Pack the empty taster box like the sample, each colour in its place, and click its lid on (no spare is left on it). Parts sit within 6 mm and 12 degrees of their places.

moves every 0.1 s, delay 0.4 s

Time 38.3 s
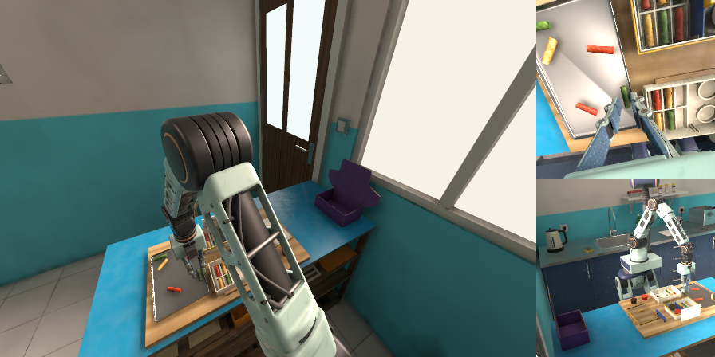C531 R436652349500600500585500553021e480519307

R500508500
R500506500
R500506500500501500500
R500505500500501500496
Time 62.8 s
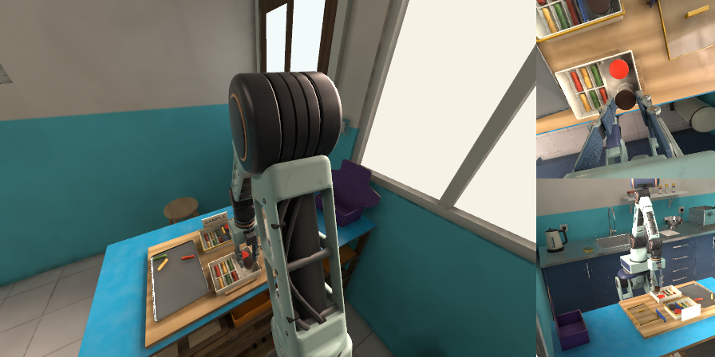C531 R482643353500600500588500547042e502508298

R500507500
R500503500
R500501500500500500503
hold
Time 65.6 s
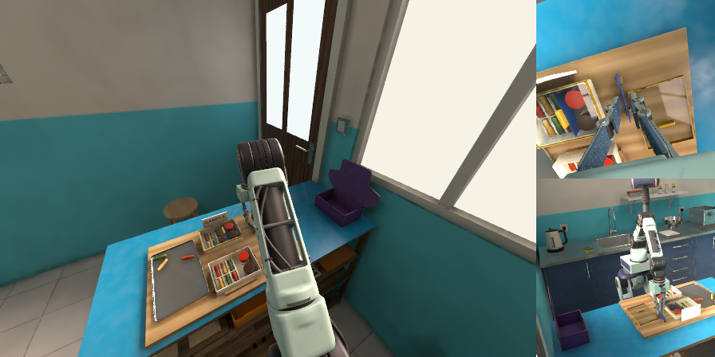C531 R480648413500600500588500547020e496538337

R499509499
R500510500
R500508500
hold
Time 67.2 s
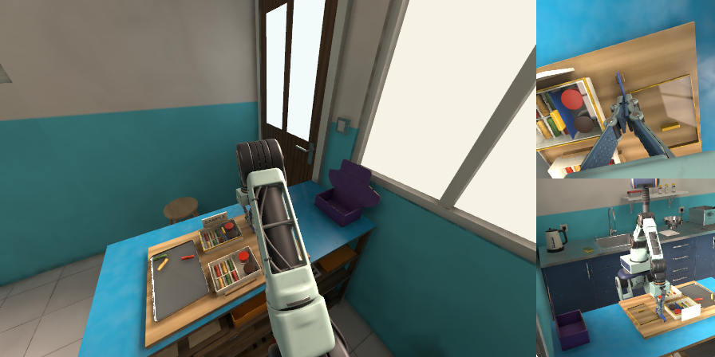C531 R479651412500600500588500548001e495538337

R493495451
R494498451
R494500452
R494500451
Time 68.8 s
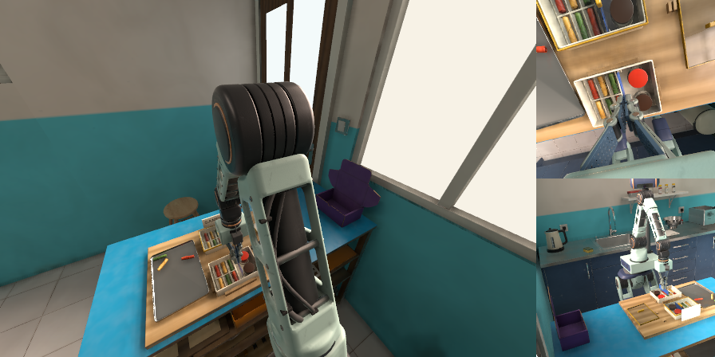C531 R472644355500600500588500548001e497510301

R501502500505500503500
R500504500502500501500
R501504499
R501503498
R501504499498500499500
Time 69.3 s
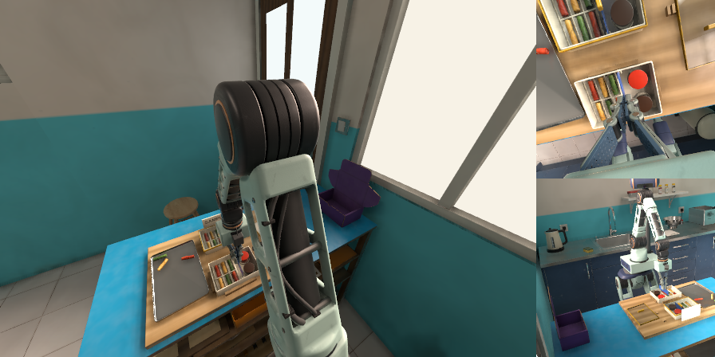C531 R472644356497600505588500548001e499509298

R500506500496500498500
R499511502496500498500
R499514502497500498500
R499513501
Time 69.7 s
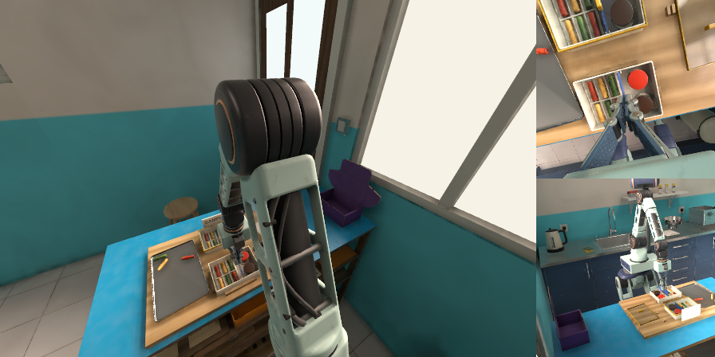C531 R472645355497600506588500548001e498510299

R500510500
R500506500500500500500
hold
hold
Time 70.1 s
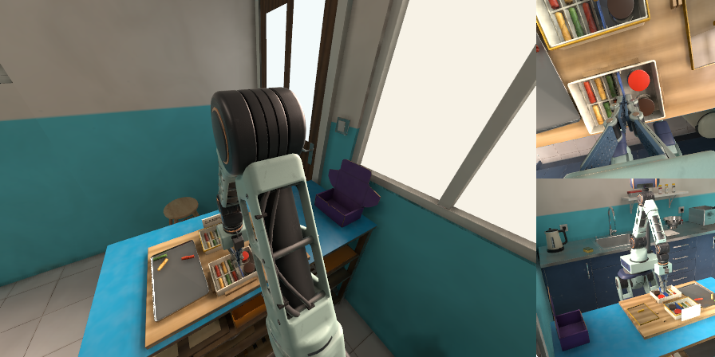C531 R472650356500600501588500548001e496512304

R500501500500500500510
R500501500500500500507
hold
hold
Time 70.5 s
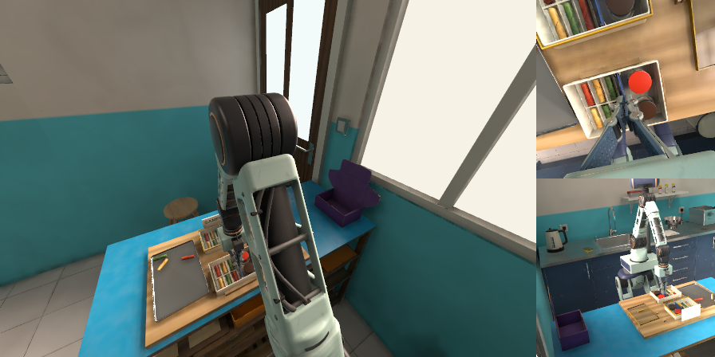C531 R472652356500600500588500548001e494513306

R500495500
R500487500
R502482503500504500511
R506482508500511500500
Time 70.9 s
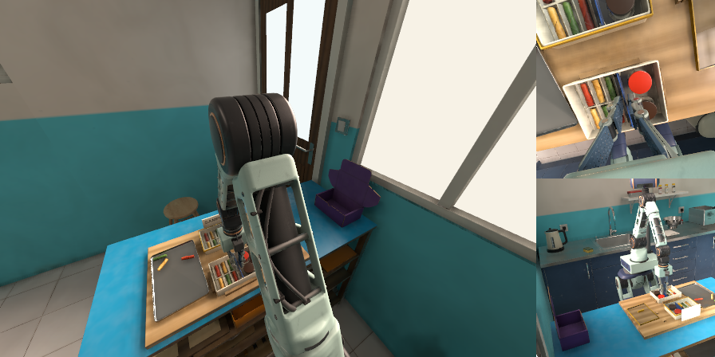C531 R472653356500600500588500548013e494514306

R510485515500516500500
R514489519500518500500
R516494521499518500500
R516498521499518500500
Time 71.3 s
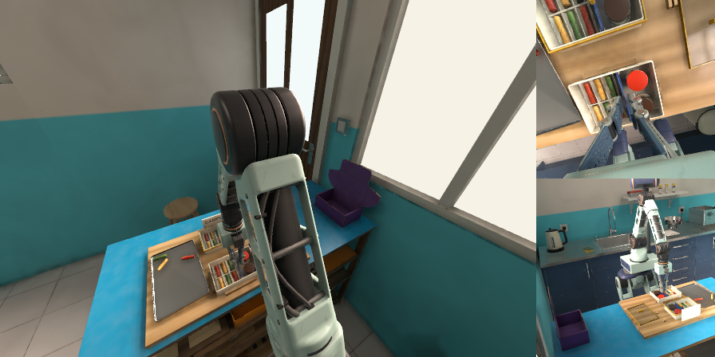C531 R473646357500600500591500541021e497511303

R516499523500519500500
R516499522501518500500
R516500521501518499500
R516501521500518499500
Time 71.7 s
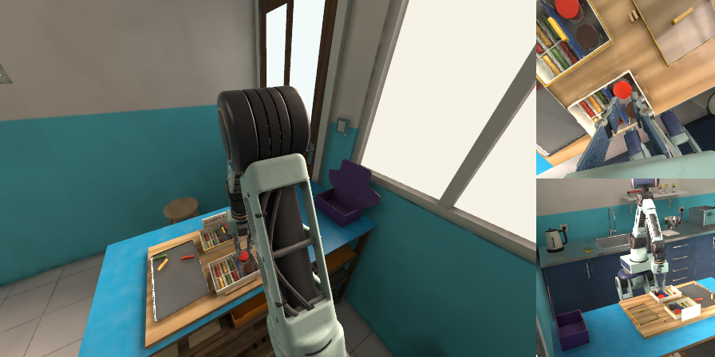C531 R480643366500600499599500515024e498512305

R516500522500518500500
R517500522500518500500
R516500522500518500500
R516500522500518500500
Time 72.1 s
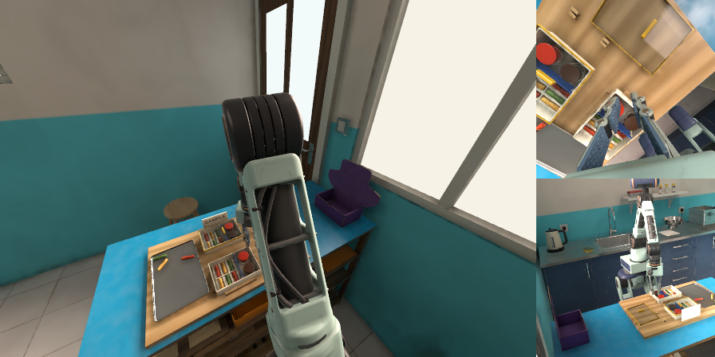C531 R487642375500600500599500486024e497515310

R516501521501518500500
R516501522501518500500
R517501522500518500500
R517502522500518499500
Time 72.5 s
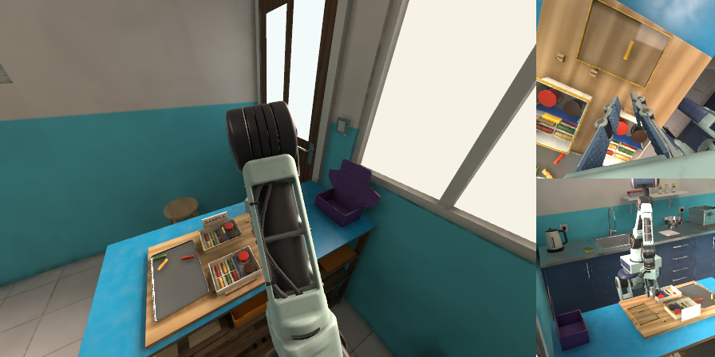C531 R494642385500600499591500460024e497518316

R516505521501519499500
R514509520500518500500
R513511517500516500500
R510514513500515500500
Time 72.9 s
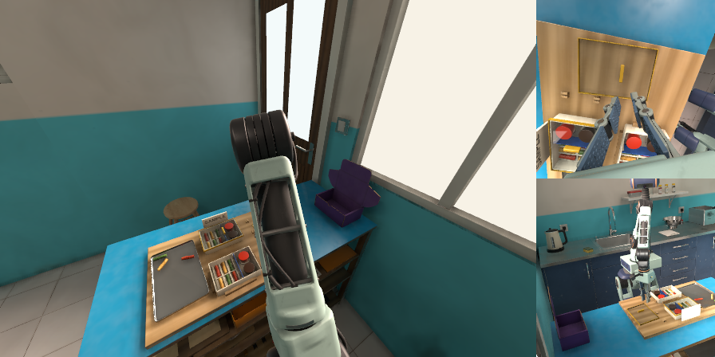C531 R502643395500600500577500436024e497523323

R505513507501511500500
R502510503501507500500
R500505500501504500500
R500502500
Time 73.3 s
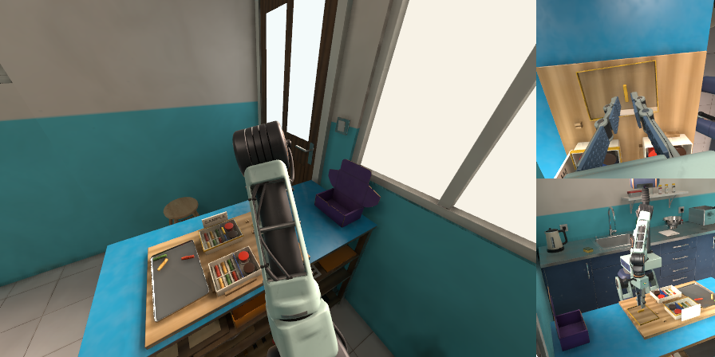C531 R507648402500600499558499418024e497529330

hold
hold
R498502496
R497504493500499500500
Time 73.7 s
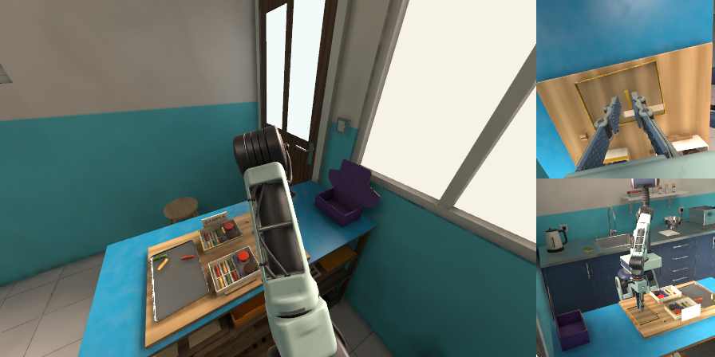C531 R508650403500600500552500414024e497531331

R498507495
R499509498
R500508500
R500506500
hold
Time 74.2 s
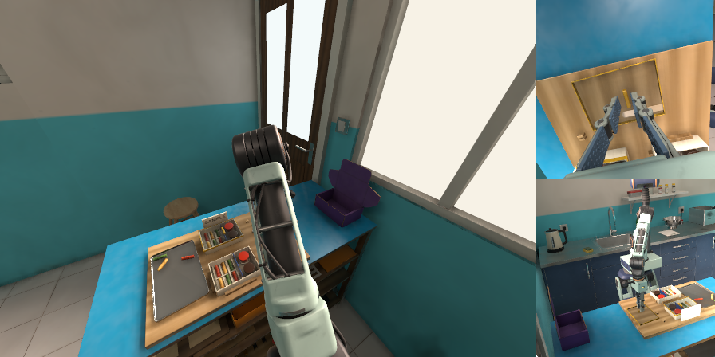C531 R507652401500600500552500415024e496530331

hold
R500500500500500500476
hold
hold
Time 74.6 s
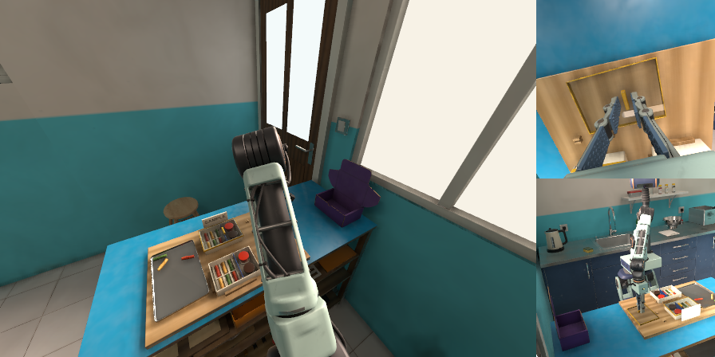C531 R507655401500600500553500415024e496532332

hold
hold
hold
hold
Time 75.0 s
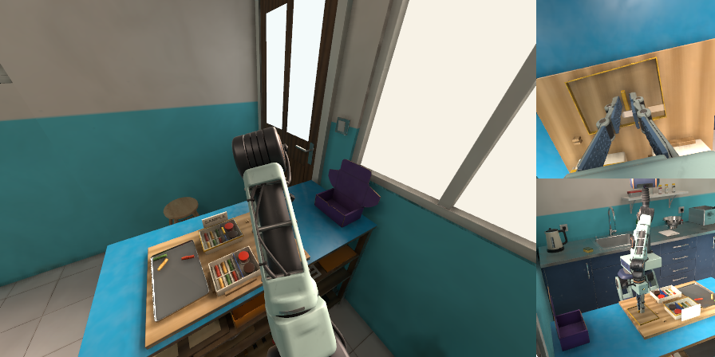C531 R507655401500600500553500415008e496532332

R500497500
R500492500
R500484500
R500477500500499500500
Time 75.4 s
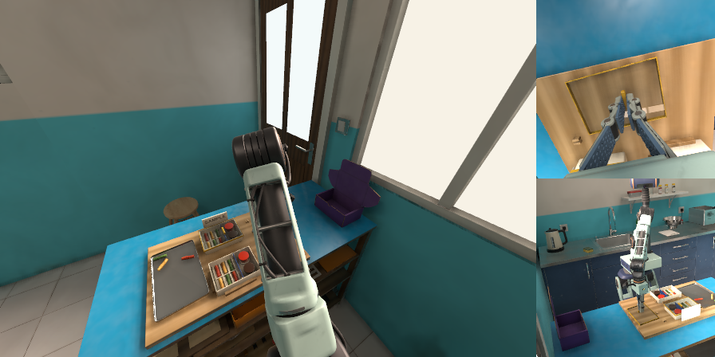C531 R507655401500600500553500415007e496532332

R496476495500492500500
R492481490499485500500
R488487485499482500500
R486492482500482500500
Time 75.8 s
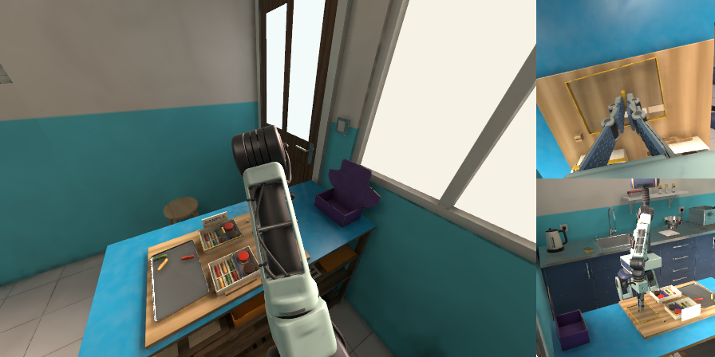C531 R507650401500600500553500415007e496529329

R486495480500482500500
R485497479500482500500
R484499480499482500500
R484499480499482500500
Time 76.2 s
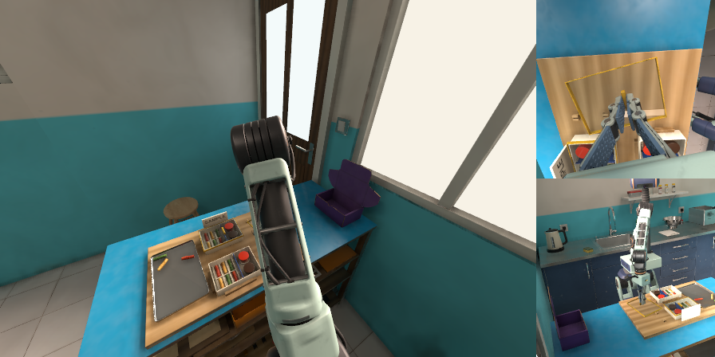C531 R504643397500600500568500426007e497524324

R485500480500482500500
R485500480500483500500
R485499480499483500500
R485500480499482500500
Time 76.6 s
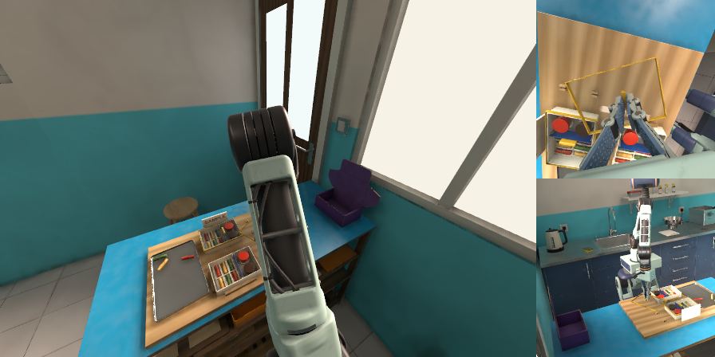C531 R496642387500600500587500451007e497518316

R485500480500482501500
R485500480500482501500
R485500480500482500500
R484500480499482500500
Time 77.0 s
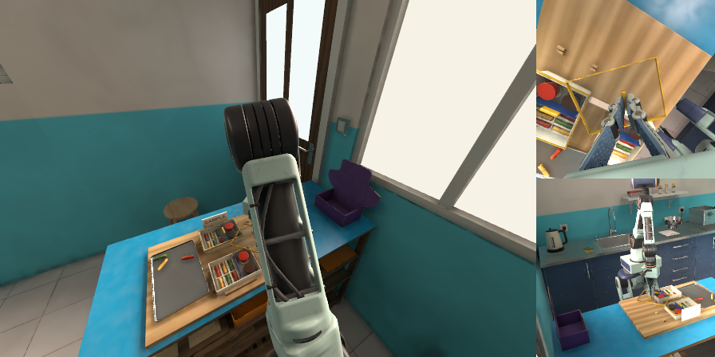C531 R490641378500600500597500476007e497515311

R485500480499483500500
R485501480500482500500
R485502480500482500500
R485503480500482500500
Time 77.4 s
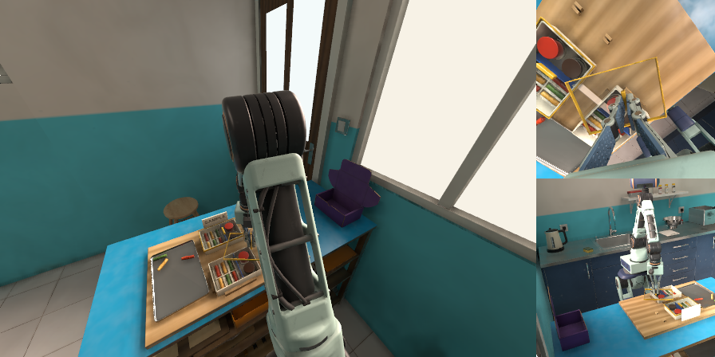C531 R483642369500600500600500504007e498512306

R487505484500485501500
R490507486499487501500
R494507492499491500500
R498506497500495500500
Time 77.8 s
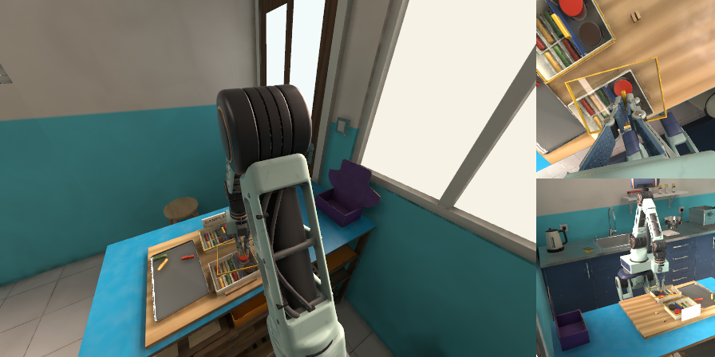C531 R476642361501600500595499531007e498511302

R499503499
R500500499500499500500
R500499500
hold
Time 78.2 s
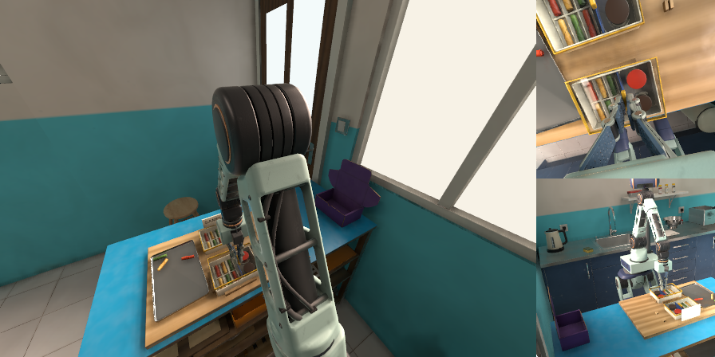C531 R472645356500600500589500546007e497511302

hold
R500501500
R500503500
R500504500
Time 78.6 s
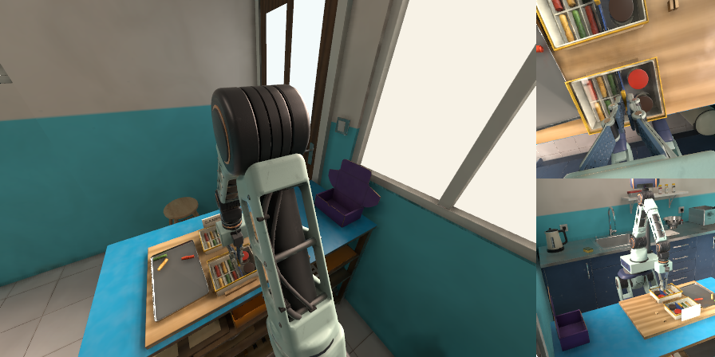C531 R472646356500600500588500548007e497511302

R500504500
R500505500
R500506500
R501510499
R501514499
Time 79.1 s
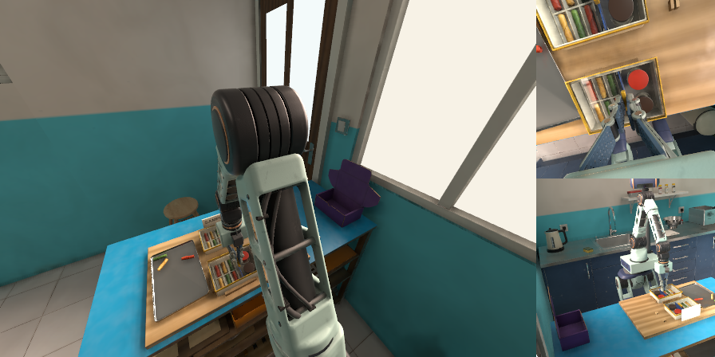C531 R472647356500600500588500548007e496511303

R501519499
R500520499
R500519499
R500518499
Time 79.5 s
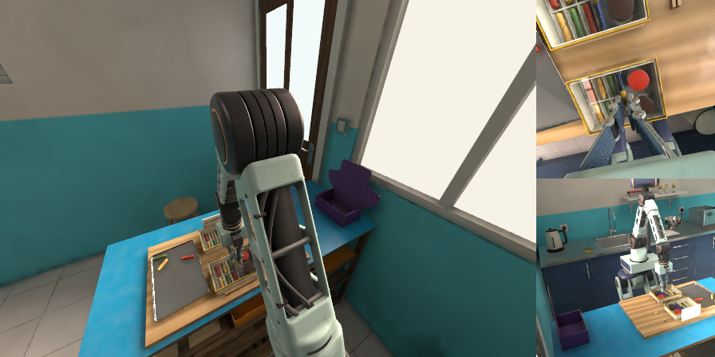C531 R472648356500600499588500548007e495512305

R501512499
R501505499
R500499499
R500495499
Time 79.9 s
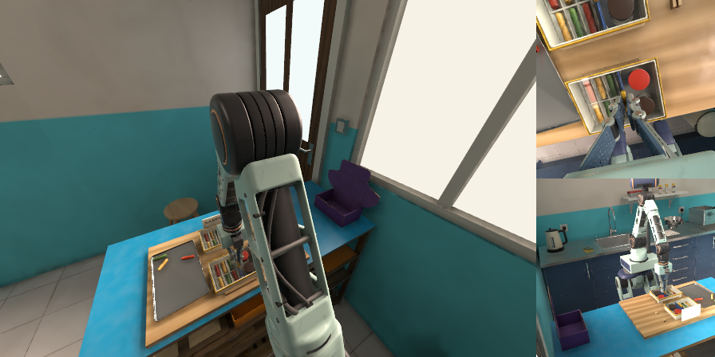C531 R471649357500600500588500548007e495512306

R500495500
hold
hold
R500502500
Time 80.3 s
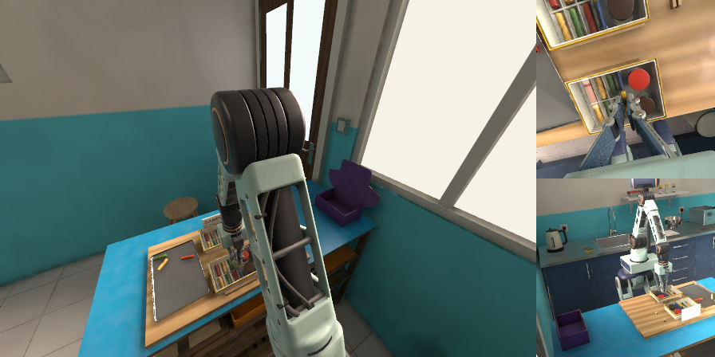C531 R472648355500600500588500548007e496512303

R500505500500500500513
hold
R500501500
hold
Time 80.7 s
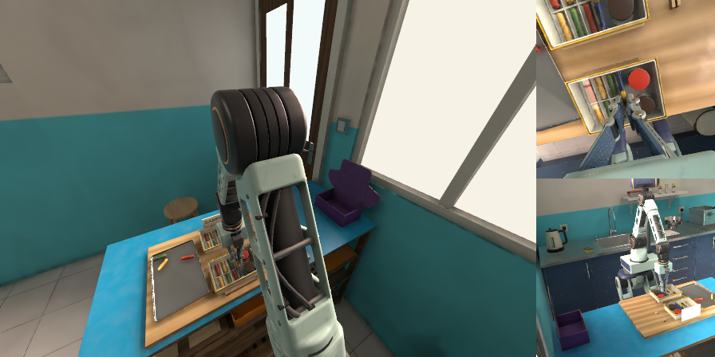C531 R472647355500600500588500548007e496512303

R500499500
R500490500
R500480500500500500540
R501470500500500500540
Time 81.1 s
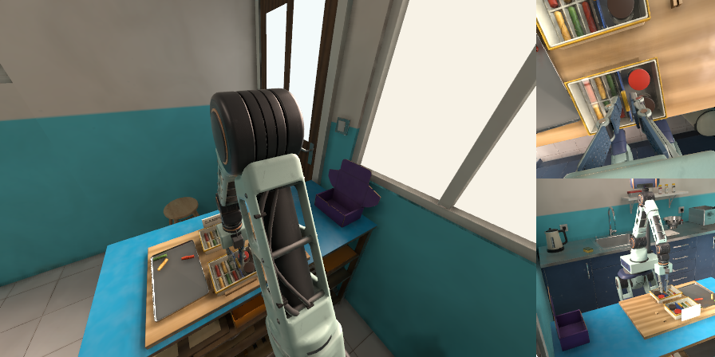C531 R472649356500600500588500548020e496512304

R501463499500500500540
R501461497500500500540
R503463495500500500536
R506473491
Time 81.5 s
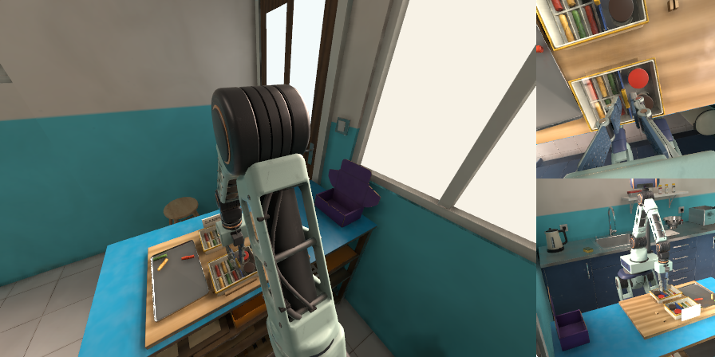C531 R472643356500600500588500548026e499509299

R508485486
R507495487
R505499492
hold
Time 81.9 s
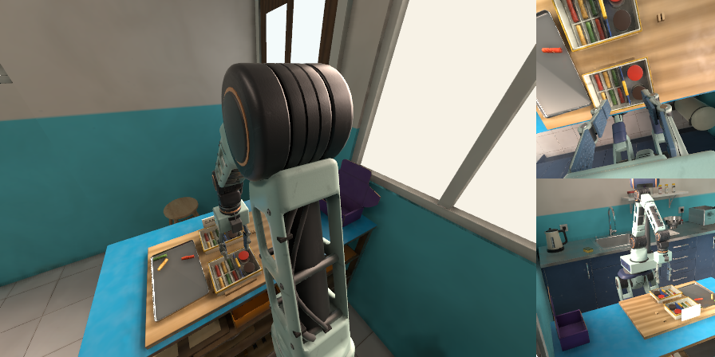C531 R473626354500600500588500548079e505505288

R501501499
hold
hold
hold
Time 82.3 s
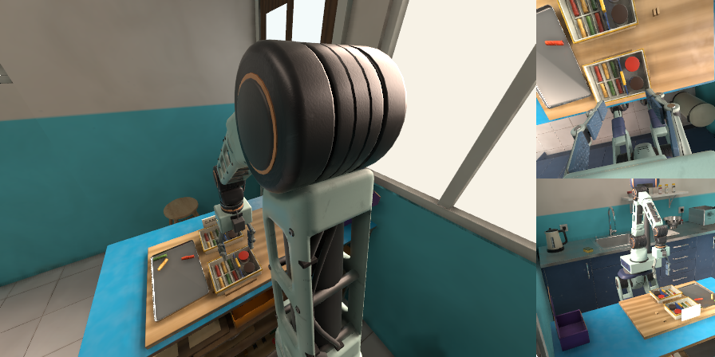C531 R475624349500600500588500548080e507504284

hold
hold
hold
hold
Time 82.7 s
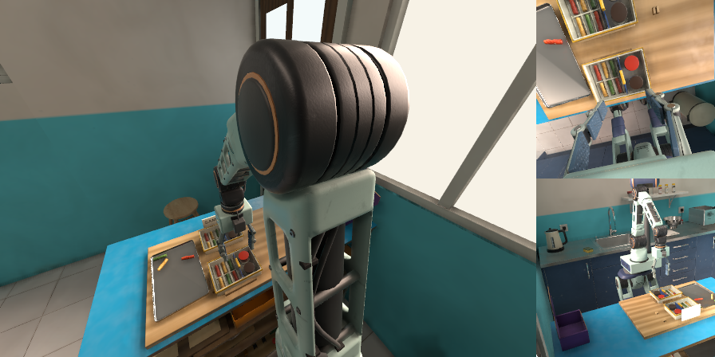C531 R476624349500600500588500548080e507504284

hold
hold
hold
hold
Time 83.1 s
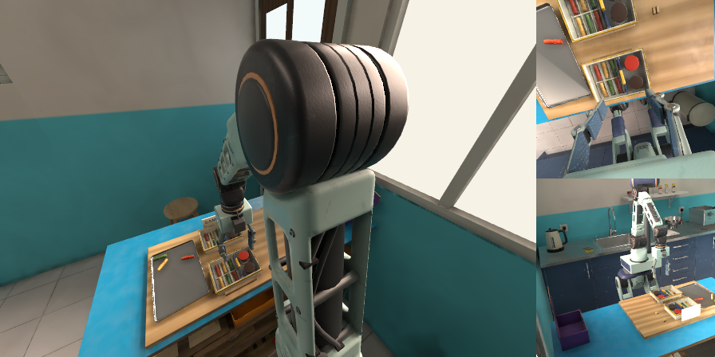C531 R476624349500600500588500548080e507504284

hold
hold
hold
hold
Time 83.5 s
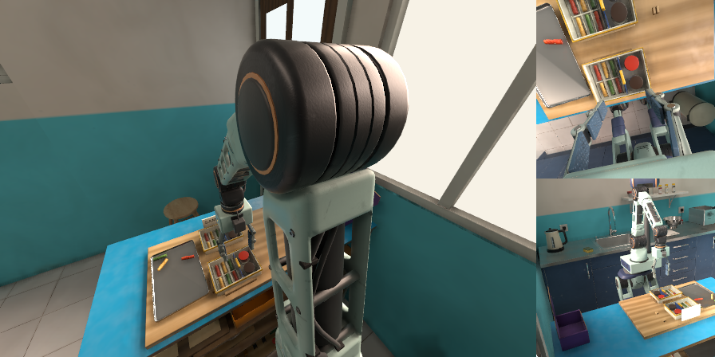C531 R476624349500600500588500548080e507504284

done
